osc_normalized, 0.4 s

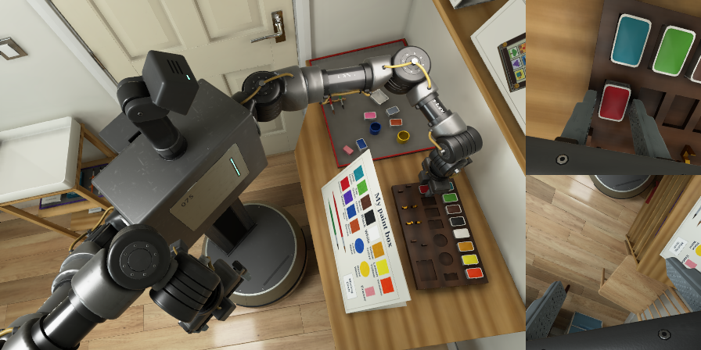R 354 -154 490, 0 0 -100, 0 100 0, 110. L 505 499 46, -1 0 -100, 73 -69 -1, 37. Base. Camera 533 -77 1178, -39 21 -90, 73 67 -16

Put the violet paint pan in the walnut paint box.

[0.000, 0.000, 0.000, 0.000, 0.000, 0.000, -1.00, -0.268, 0.312, 0.153, 0.057, -0.051, 0.197, 0.02, 0.000, 0.000, 0.000]
